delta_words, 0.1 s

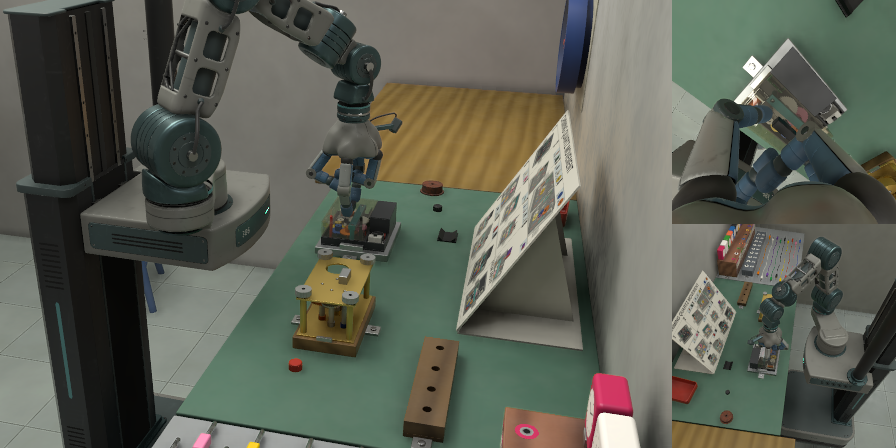R 39 537 1341, 0 100 0, -23 0 -97, 49, tips 0 -34 157, -23 0 98, 0 34 158, -21 0 124. Base. Camera 617, 1 40 92, 100 -2 0

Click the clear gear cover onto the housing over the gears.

R right 0 close 5t500503500i500500500m500499500r500500500 B500500500
